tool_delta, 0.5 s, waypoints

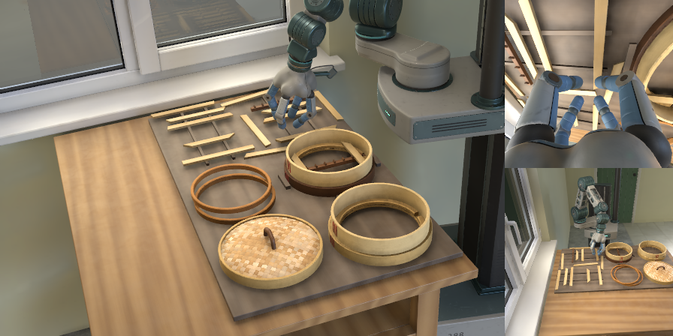R 11 961 1724, -23 97 12, -46 0 -89, 36, tips 0 -28 157, 28 0 157, 0 27 158, -27 0 158. Base. Camera 1045, -4 54 84, 100 8 0

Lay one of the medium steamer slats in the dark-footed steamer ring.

R506557504502530511501t500500500i501500500m500501500r499500500 B500500500
